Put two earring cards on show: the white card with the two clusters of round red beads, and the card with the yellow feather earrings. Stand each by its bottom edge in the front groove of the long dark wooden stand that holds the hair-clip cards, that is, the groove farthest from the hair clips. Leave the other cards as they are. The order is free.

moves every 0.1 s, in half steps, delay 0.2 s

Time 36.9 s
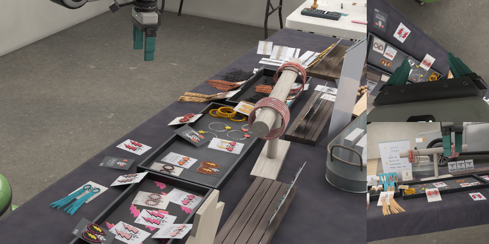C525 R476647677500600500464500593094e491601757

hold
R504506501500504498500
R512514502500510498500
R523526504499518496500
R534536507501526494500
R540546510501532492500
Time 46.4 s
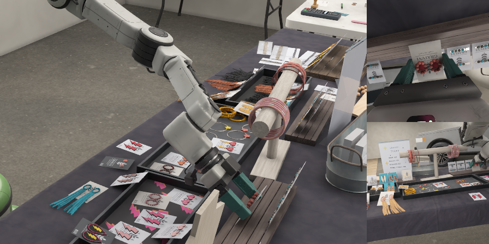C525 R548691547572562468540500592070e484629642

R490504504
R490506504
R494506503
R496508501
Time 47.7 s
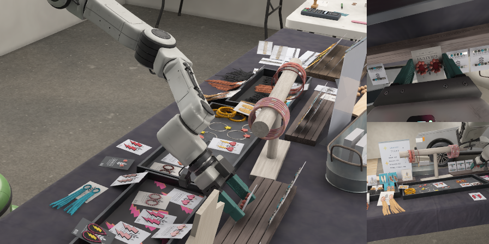C525 R545693549572562468540500592070e486631645

R500500500
hold
hold
hold
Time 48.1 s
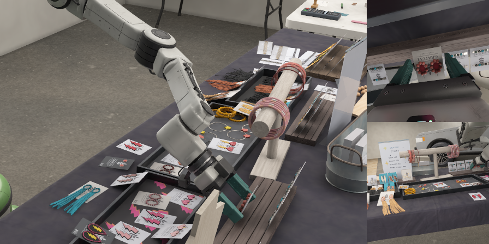C525 R545694549572562469540500592082e486631645

hold
R485486507
R468470515
R456460528502500502500
R450458543505500505500
R454462566508500509500e545482565
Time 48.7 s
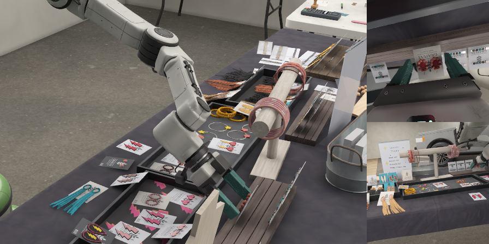C525 R541690551572562468540500592082e491630650

R462472589511498514500e547480577
R471482604513498518500e545486586
R474486610513500520500e541488588
R478486613513500520500e535488589
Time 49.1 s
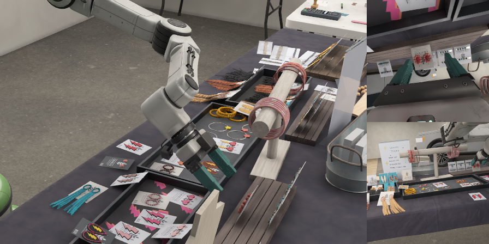C525 R531683566567569472540498592082e500627666

R481488615515498520500e529488588
R484490614516498522500e523488587
R491492615516500522500e517492590
R501492615516500522500e513490593
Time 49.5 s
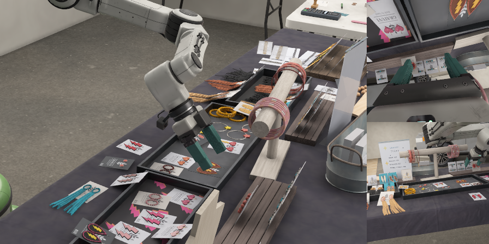C525 R527680586558579479540495591082e505625681

R509496616516500522500e507494592
R517498615516500522500e503492589
R523500614516498522500e498494585
R529502611515498520500e495492580
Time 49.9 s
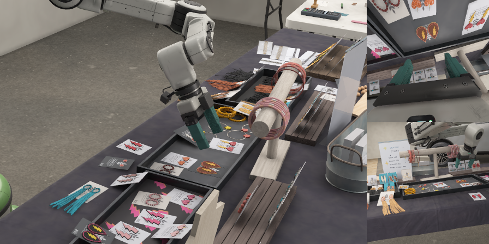C525 R527679610545588488542491591082e508623700

R532502608513500520500e491492579
R538504607513500520500e489490569
R542506605515500520500
R543506602515500520500
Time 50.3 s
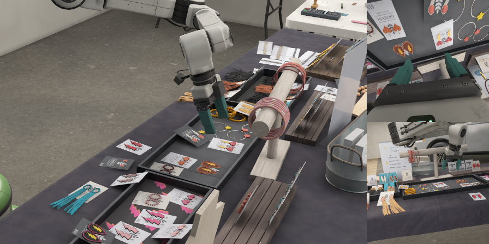C525 R532679634531595497543488590082e507622718

R543506602513498518500
R546506604513498518500
R546506604513500518500
R545506602513500518500e492486528
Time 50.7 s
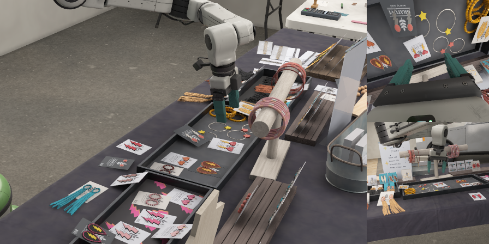C525 R542681656518598507544486588082e504620730

R543506602513500518500e495486519
R547508600513500516500e498490511
R548514595512500514500e499494504
R548518583510500511500e502498498
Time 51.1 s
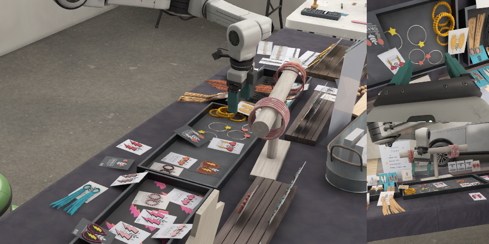C525 R552682681502598518547483587082e502618737

R546520569505500507500e503504493
R536518549e503504493
R526514532502500500500
R512508514
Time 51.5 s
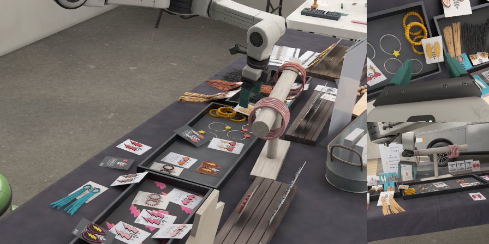C525 R562686698494597523548483586082e502618736

hold
hold
R500498500
hold
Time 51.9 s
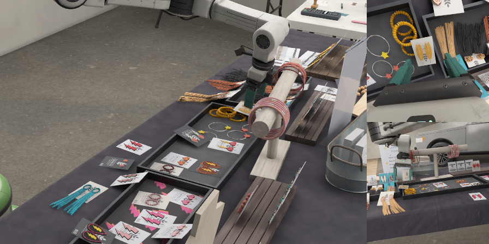C525 R565688701495597524548482586082e503619736

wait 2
R498514502503498504500
R495528505503498508500
R493538507503498508500
R496536511503498504500
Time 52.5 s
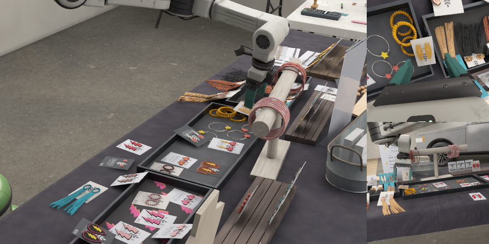C525 R565689701494597524548482586082e503619735

R497532509
R497524509500500500476
R502514512
R507506515
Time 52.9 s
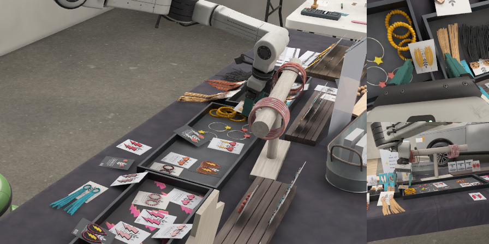C525 R564697703490596526548482586082e503623733

hold
hold
R500498500
hold
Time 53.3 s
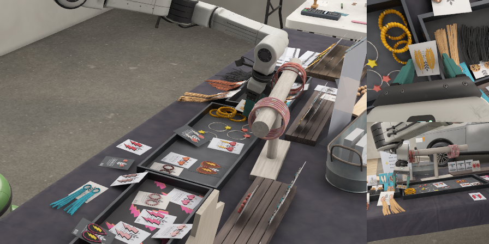C525 R565699705490596526548482586066e502624733

hold
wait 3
R494478501
R488456498500500498500
R477438482497500494500e493466534
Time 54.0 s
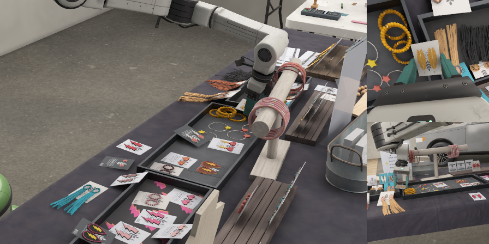C525 R564698705490596526548482586060e502624734

R466438457492500489500
R460456430487502484500
R458478406483502481500
R460494393482502479500
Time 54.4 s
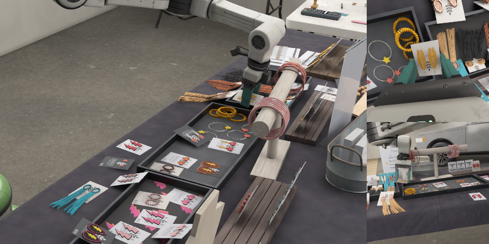C525 R559686699497597522547482587060e500619742

R464498390482500477500e501512494
R465500388482500479500e505512483
R468498390482502479500e510514472
R471498387482502479500e511516468
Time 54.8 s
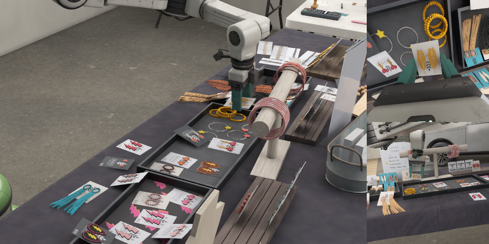C525 R552685679511599511545485588060e500621742

R473496387483502481500e514516459
R475496387483502481500e516514449
R475496387485502480500
R477496388485502480500
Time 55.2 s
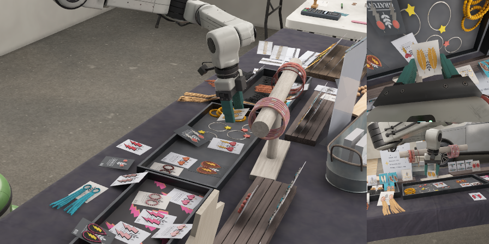C525 R546684656526597499544489589060e502624734

R479496388485502480500
R479496388485502480500e512510427
R481494386485502480500e511504421
R481494386485500480500e507508420
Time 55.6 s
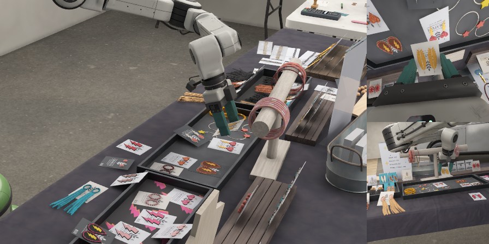C525 R540684629541590486544494590060e506628717

R481496386485500480500e502510416
R483496387485502480500e498510415
R490496388485502480500e493508412
R502498388485502480500
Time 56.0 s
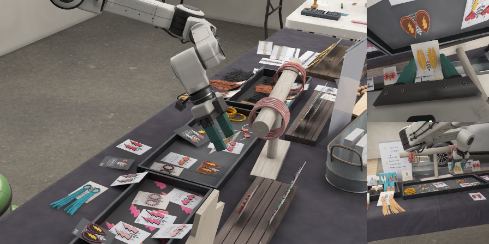C525 R536683604553581476544497590060e507629699

R520500389484502478500
R546508401485502480500e481510422
R565512414487502484500e480506430
R577512437489500486500e482504440
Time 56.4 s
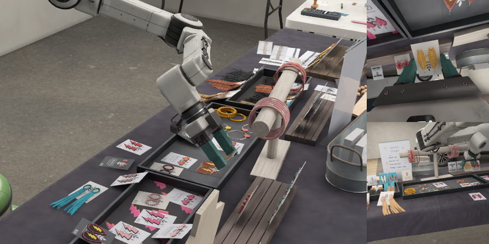C525 R537683583563571468545500590060e505631684

R576514455492500489500
R565510475495500493500
R544508487497502496500
R526502496
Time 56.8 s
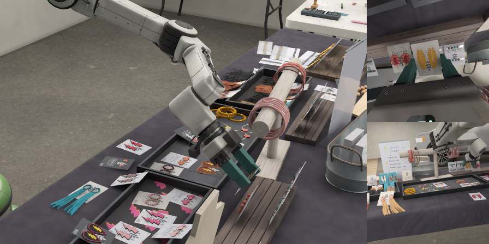C525 R553686567570561463545503589060e500632669

R510500500500500498500
hold
R500500502
hold
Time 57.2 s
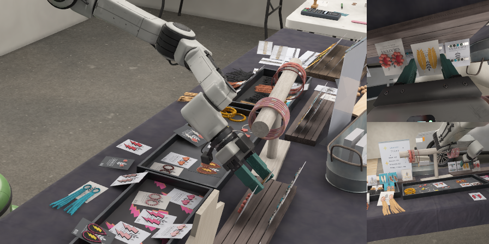C525 R558687566570560462546503589060e499633668

hold
R500508500
R502516500
R502516500
R500512500498500500500
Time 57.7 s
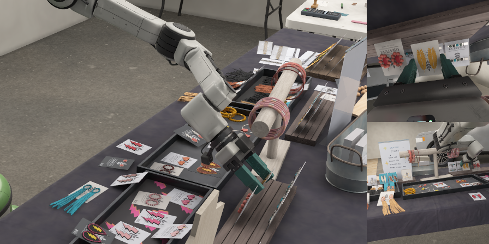C525 R558687566571560462545503589060e499633668

R498510500
R498508502
R498504502
R496504503
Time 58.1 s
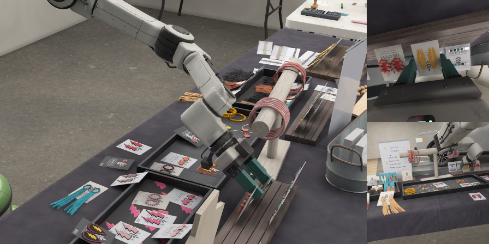C525 R558690566571559462545504589060e498635668

R494504503
R494504503
R494504503
R492504503
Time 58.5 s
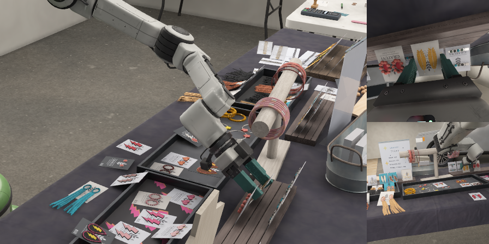C525 R558691566571559461546504589060e498635668

R490504504
R488502504
R487502504
R487504504
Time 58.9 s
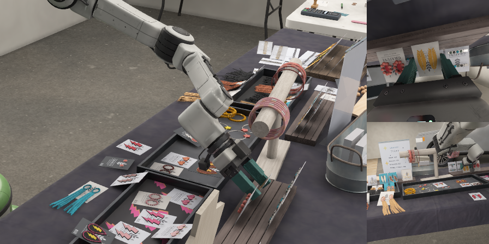C525 R556691567571559461545504589060e499636669

R490504504
R492506503
R494508503
R496506501e500498500
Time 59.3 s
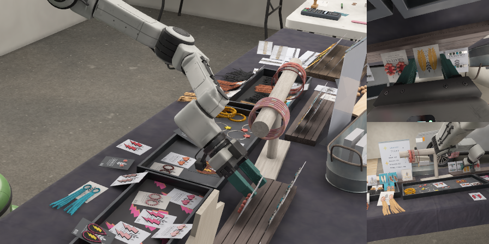C525 R554692568571559461546504589060e499637671

R498506500e501494496
Re500496498
hold
hold
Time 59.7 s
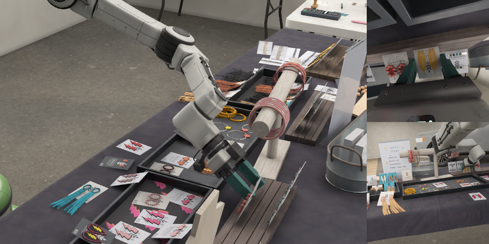C525 R553693568571559461546504589060e499637671

hold
R498504502500500502509
hold
hold
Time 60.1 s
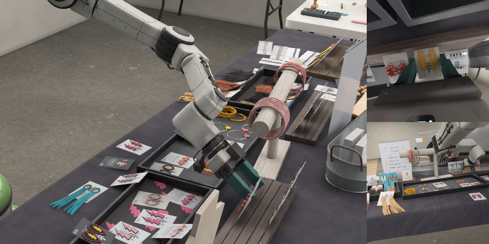C525 R553693568571559461546503589060e499636670

hold
hold
hold
R494492503
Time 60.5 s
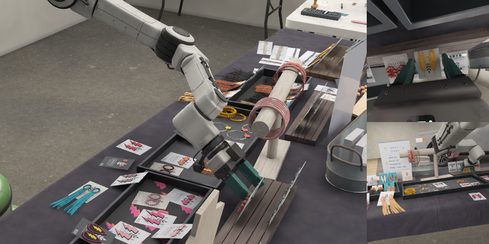C525 R553694568570560461546504589069e499637671

R481482509
R464472518
R449464523
R436460527500500500525
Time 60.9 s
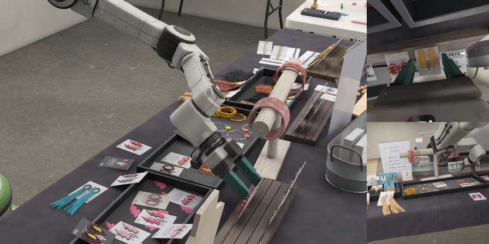C525 R551691570570560461546504589069e499636672

R426462529e513490530
R423466527e510490521
R431470522e506492513
R446476517
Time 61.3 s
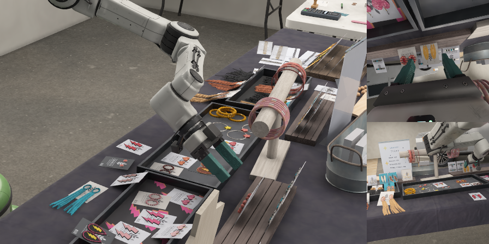C525 R537684575570559461546504589074e502635680

R462482512
R475490508
hold
R498500500
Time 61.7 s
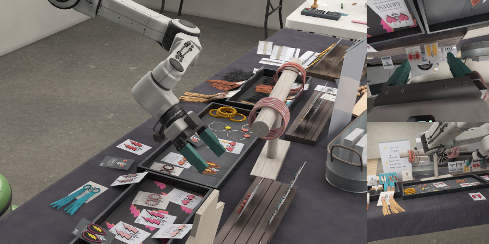C525 R526679579570559461546504589094e503634683

hold
hold
hold
hold
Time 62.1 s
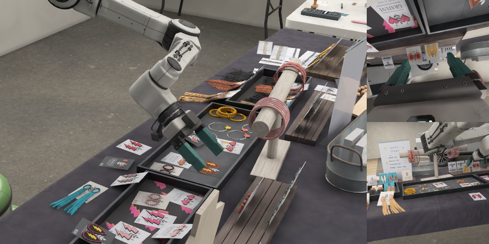C525 R525679579570560461546504589094e503634683

hold
hold
hold
hold
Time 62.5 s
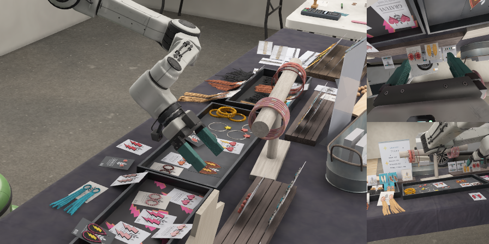C525 R525679579570560461546504589094e503634683

done
